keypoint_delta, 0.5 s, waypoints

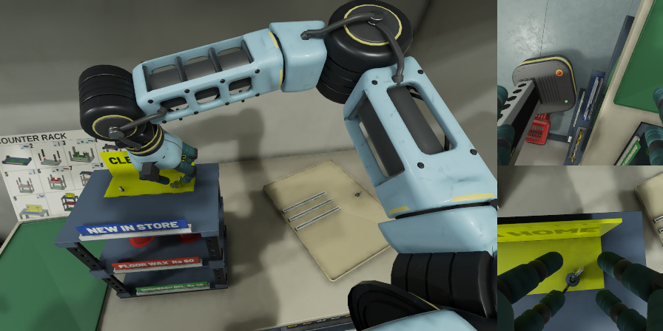R -151 342 335, 5 92 40, 100 -7 3, 27, tips 19 -21 131, 19 22 131, -19 21 131, -19 -21 131. L -487 457 -56, 8 100 4, -38 0 93, 112, tips 19 66 131, 19 -66 131, -19 -66 131, -19 66 131. Base. Head -32 44. Camera 1577, 0 70 72, 100 0 0

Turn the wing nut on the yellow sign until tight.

R517495516484516436468509499i500500500m500500500r500501500 L500500500500500499500500499t500500500i500500500m500499500r500500500 B500500500
